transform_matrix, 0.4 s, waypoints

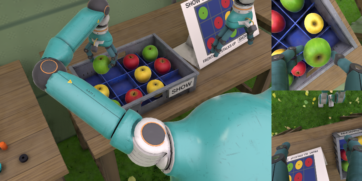R 352 -199 229, 0 0 -100, 0 100 0, 126, tips 0 -75 146, 12 74 147, -12 74 147. L 552 246 156, 5 9 -99, 57 81 10, 61, tips 0 41 146, 12 -37 147, -12 -37 147. Base. Camera -290 366 852, 66 -20 -72, -34 -94 -6
right matrix: -1.000 0.001 0.000 0.352 0.001 1.000 0.000 -0.199 0.000 0.000 -1.000 0.229; gripper: 0.126; thumb: 0.000 -0.075 0.146; index: 0.012 0.074 0.147; middle: -0.012 0.074 0.147
left matrix: -0.818 0.572 0.051 0.552 0.575 0.814 0.087 0.246 0.008 0.100 -0.995 0.156; gripper: 0.061; thumb: 0.000 0.041 0.146; index: 0.012 -0.037 0.147; middle: -0.012 -0.037 0.147
base: 0.000 0.000 0.000

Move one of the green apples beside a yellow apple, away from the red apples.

right matrix: -1.000 0.000 0.000 0.353 0.000 1.000 0.000 -0.199 0.000 0.000 -1.000 0.229
left matrix: -0.819 0.572 0.053 0.589 0.574 0.814 0.088 0.299 0.007 0.103 -0.995 0.127; gripper: 0.046; thumb: 0.000 0.028 0.144; index: 0.012 -0.026 0.145; middle: -0.012 -0.027 0.145
